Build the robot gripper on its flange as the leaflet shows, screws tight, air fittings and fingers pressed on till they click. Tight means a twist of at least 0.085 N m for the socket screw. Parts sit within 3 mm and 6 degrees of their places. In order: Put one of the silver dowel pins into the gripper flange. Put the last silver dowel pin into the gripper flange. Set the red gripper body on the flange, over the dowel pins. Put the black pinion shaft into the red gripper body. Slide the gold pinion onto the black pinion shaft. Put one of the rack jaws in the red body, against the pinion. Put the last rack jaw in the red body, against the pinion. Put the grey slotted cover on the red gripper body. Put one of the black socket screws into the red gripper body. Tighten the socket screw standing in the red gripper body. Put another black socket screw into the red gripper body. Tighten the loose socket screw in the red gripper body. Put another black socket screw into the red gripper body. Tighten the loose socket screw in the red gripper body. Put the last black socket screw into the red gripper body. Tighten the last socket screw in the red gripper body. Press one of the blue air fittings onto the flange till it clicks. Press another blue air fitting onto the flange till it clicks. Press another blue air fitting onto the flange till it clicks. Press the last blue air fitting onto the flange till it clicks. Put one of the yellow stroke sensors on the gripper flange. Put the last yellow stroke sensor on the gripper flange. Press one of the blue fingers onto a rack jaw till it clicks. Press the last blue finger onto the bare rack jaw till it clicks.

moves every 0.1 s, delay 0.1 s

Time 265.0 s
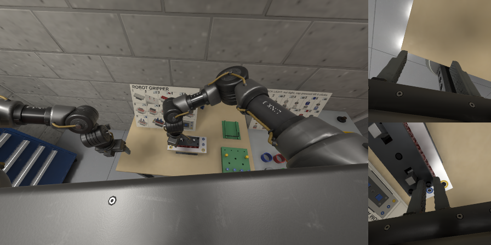C560 R490675318500600500486500401014e540574331 L417665300501600500600499507076e364564296

R500500499500440500500
R500500500500440500500e496492501
R500500500500440500500e500500500
R500500500500441500500e501502500
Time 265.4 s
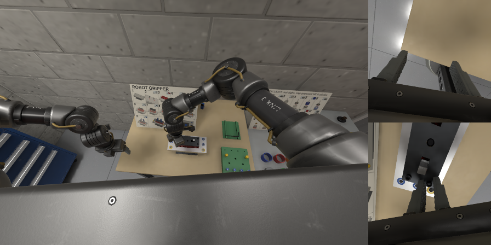C560 R490674318500600500562500422014e539570331 L417665300501600500600499507076e364564296

R501500500500442500500e501501500
R501500500500441500500e498498500
R500499500500441500500e499499500
R500500500500440500500e501501500
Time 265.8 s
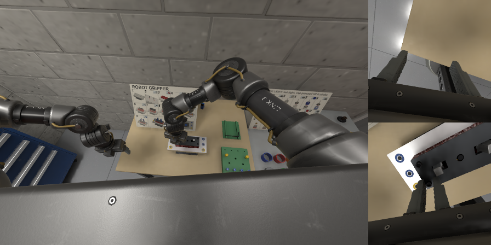C560 R490674318500600500599500490014e538570331 L417665300501600500600499507076e364564296

R500500500500441500500e500501500
R500500500500441500500e501501500
R500500500500441500500e500500500
R500500500500442500500e501501500
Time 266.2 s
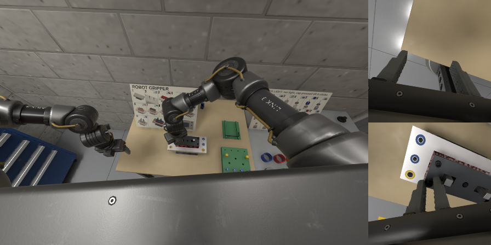C560 R490674318500600500582500557014e538570331 L417665300501600500600499507076e364564296

R500500500500441500500e499498500
R500499499500440500500e500499500
R500499500500441500500e501500500
R500500500500440500500e501500500
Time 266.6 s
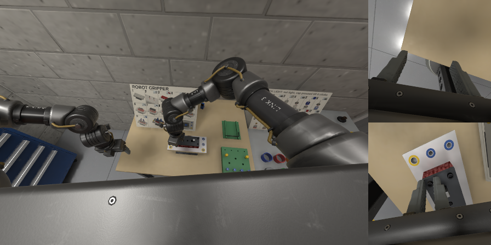C560 R490674318500600500506500600014e538570331 L417665300501600500600499507076e364564296

R501500500500441500500e501502500
R501500499500441500500
R500500499500444500500e500501500
R500500500500463500500
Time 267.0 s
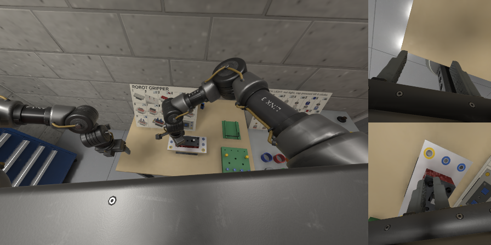C560 R490674318500600500432500573014e538570331 L417665300501600500600499507076e364564296

R500500500
hold
hold
R500500500500500500486
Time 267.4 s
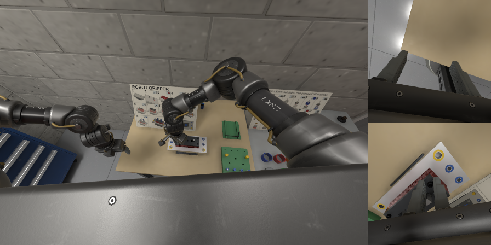C560 R490674318500600500417500556014e538570331 L417665300501600500600499507076e364564296

hold
hold
hold
R501500500500512500500
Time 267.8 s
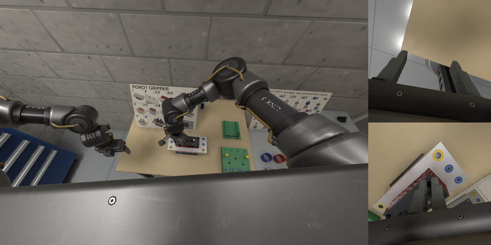C560 R490674318500600500417500556008e538570331 L417665300501600500600499507076e364564296

R501500499500533500500
R501500499500551500500
R501500499500558500500
R501500499500560500500
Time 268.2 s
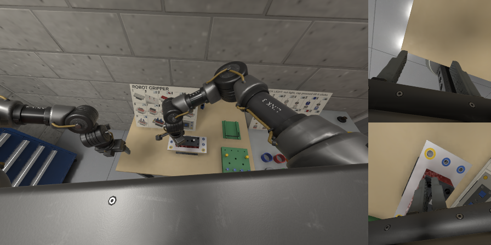C560 R490674318500600500461500592008e541575330 L417665300501600500600499507076e365564295

R501500499500559501500
R501500499500559501500
R501500499500560500500e505506499
R501500499499559500500e499499500
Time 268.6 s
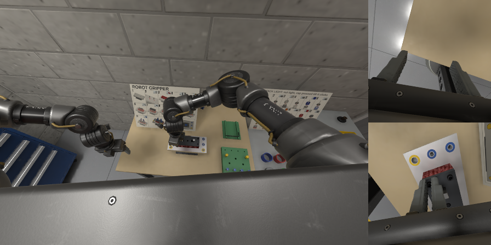C560 R490674318500600500540500592008e544580330 L417665300501600500600499507076e364564295

R501500498499559500500e498499500
R501500498500560500500e498499500
R501500498500559500500e500501500
R501500498500559500500e499499500
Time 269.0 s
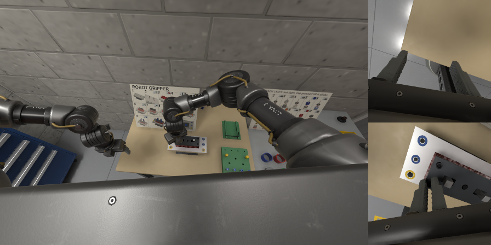C560 R490674318500600501594500535008e544580330 L417665300501600500600499507076e364564295

R501500498499559500500e500503499
R500500498499559500500e499499500
R500500498499559500500e501501500
R500500498500559500500e499499500
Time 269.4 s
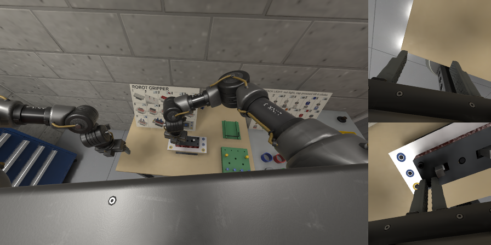C560 R490674319500600500590500457008e543580330 L417665300501600500600499507076e364564296

R500499498500559500500e500500500
R500499498500559500500e499496501
R500499498500559501500
R499499498500559501500e500499500
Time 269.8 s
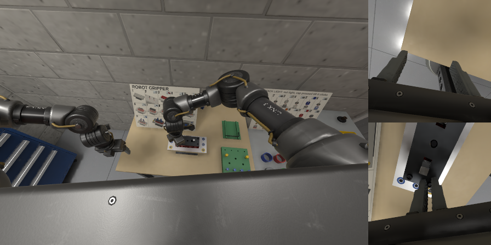C560 R490674318500600500532500405008e544580330 L417665300501600500600499507076e364564295

R499499498500560501500e500500500
R499499499500559500500e499496501
R499499499499559500500
R499499499499560500500e502504499
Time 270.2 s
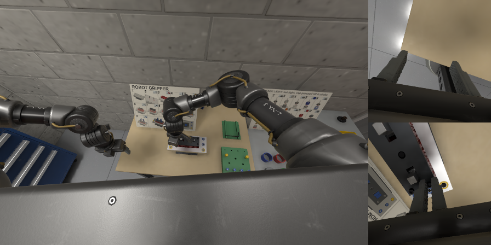C560 R490674318501600500453500412008e544580330 L417665300501600500600499507076e364564296

R499499499500559501500e502502500
R500499499500547501500
R500499499500526501500
hold
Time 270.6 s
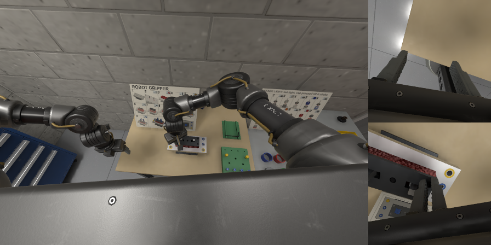C560 R490674318500600500410500456008e545582329 L417665300501600500600499507076e364564296

hold
hold
R500499500500500500510
R500499500500500500506
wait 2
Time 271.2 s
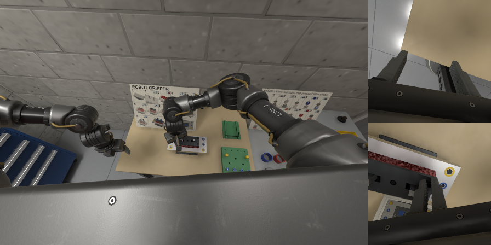C560 R490674318500600500410500456017e545582329 L417665300501600500600499507076e364564296

R500500500500488500500
R500500500500466500500e494490502
R500500500500449500500
R500500500500442500500
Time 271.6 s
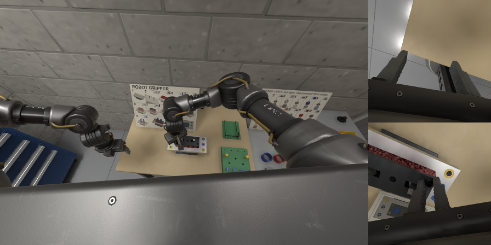C560 R490674318500600500419500441014e544581330 L417665300501600500600499507076e364564296

R500500499500441500500e491483503
R500499499500440500500
R501499500500441500500
R500500500500442500500
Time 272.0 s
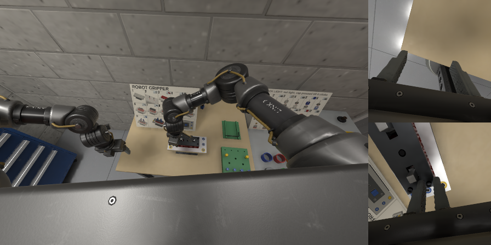C560 R490674318500600500497500400014e540572331 L417665300501600500600499507076e364564296

R500500500500441500500e494493500
R500500500500440500500e497496500
R501500500500441500500e499498500
R500500500500441500500e501501500
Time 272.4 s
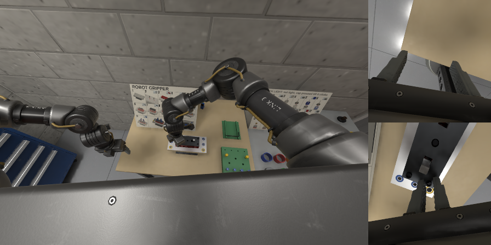C560 R490674318500600500570500428014e538570331 L417665300501600500600499507076e364564296

R500499500500441500500e500500500
R500500500500441500500e501502500
R500500500500440500500e501500500
R500500500500441500500e501501500
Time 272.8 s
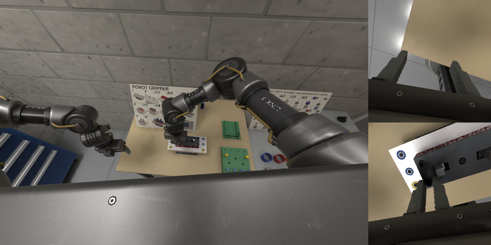C560 R490674318500600500600500501014e539571331 L417665300501600500600499507076e364564296

R500500500500442500500e499498500
R500500500500441500500e499498500
R500499500500441500500e501500500
R500499500500441500500e501501500
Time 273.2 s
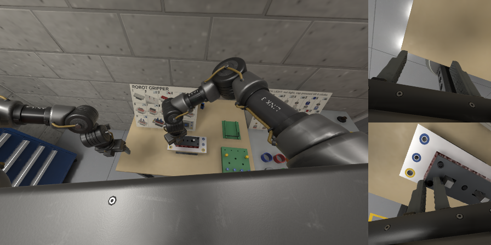C560 R490675318500600500569500573014e538570331 L417665300501600500600499507076e364564296

R501500500500441500500e501502500
R501500500500441500500
R500500499500440500500e499499500
R500500499500441500500e501501500
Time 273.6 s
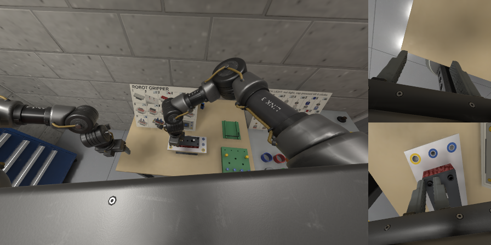C560 R490674318500600500506500600014e538570331 L417665300501600500600499507076e364564296

R500500500500441500500e501502500
R500500501500441500500e501501500
R500500500499452500500e502502500
R500500500499475500500
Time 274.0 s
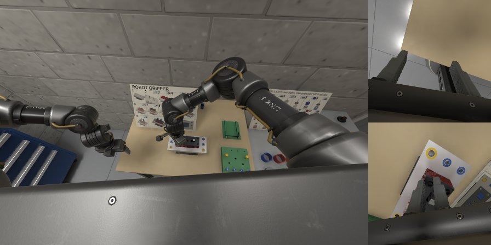C560 R490674318500600500425500567014e539571331 L417665300501600500600499507076e364564296

R501500500500492500500
hold
hold
R500499500500500500486
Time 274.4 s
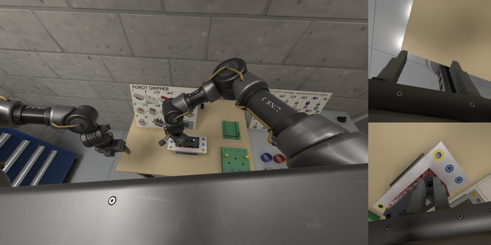C560 R490675318500600500417500556014e539571331 L417665300501600500600499507076e364564296

hold
hold
hold
hold
hold
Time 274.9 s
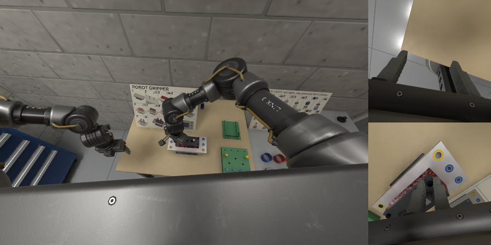C560 R490674318500600500417500556012e539571331 L417665300501600500600499507076e364564296

hold
hold
R501500499500504500500
R500500499500522500500
R500500499500543500500
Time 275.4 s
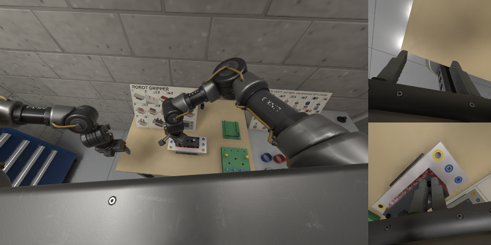C560 R490674318500600500419500559008e539571331 L417665300501600500600499507076e364564296

R500500499500556500500
R501500499500560500500
R501500499500560500500
R501500499500560501500
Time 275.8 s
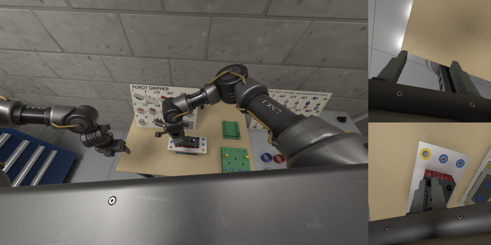C560 R490674318500600500470500595008e541576330 L417665300501600500600499507076e364564295

R501500499500560501500e504507499
R501500499500560500500
R501500499499559500500e499500500
R501500498499560500500e500501500
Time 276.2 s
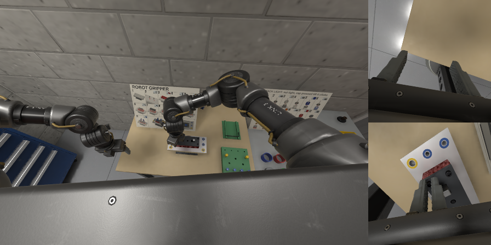C560 R490674318500600500557500582008e544580330 L417665300501600500600499507076e364564296

R500500498500560500500e498496501
R500500498500560500500e499500500
R500500498500560500500e498499500
R500500498500560500500e500502499
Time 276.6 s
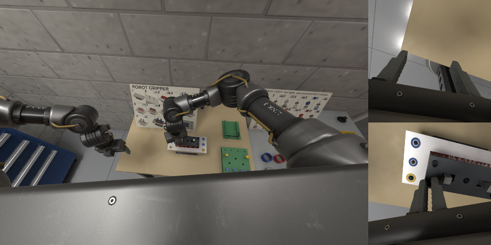C560 R490674318500600500599500515008e544580330 L417665300501600500600499507076e364564295

R500500498499559500500e500500500
R500500498499559500500e501501500
R500500498499560500500e500499500
R500500498500559500500e501502499
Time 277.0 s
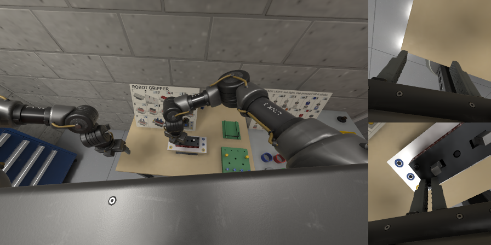C560 R490674318500600500585500447008e544580330 L417665300501600500600499507076e364564296

R500500498500559500500e500500500
R500500498500559500500e501502500
R500500499500559500500e500500500
R500500499500559501500e499499500
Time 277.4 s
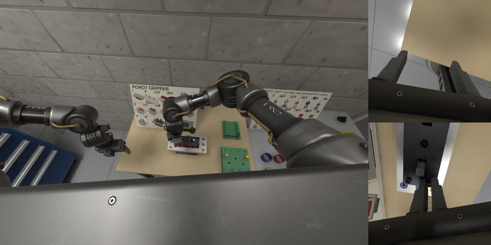C560 R490674318500600500521500402008e544580330 L417665300501600500600499507076e364564296

R500500499500560501500e499499500
R500500499500560500500
R500500499499560500500e503509498
R500500499500555500500e502504499
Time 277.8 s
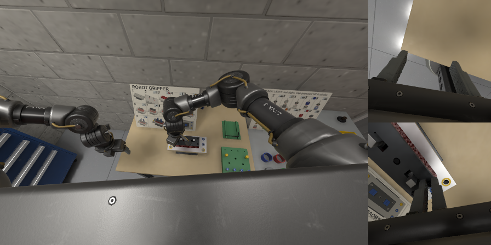C560 R490674318501600500435501424008e544582329 L417665300501600500600499507076e364564296

R500500499500537501500
hold
hold
hold
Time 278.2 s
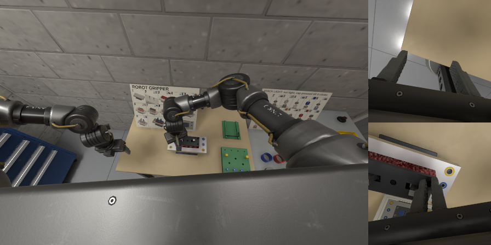C560 R490674318500600500409500458008e545582329 L417665300501600500600499507076e364564296

R500500499500500500510
R500500499500500500506
hold
hold
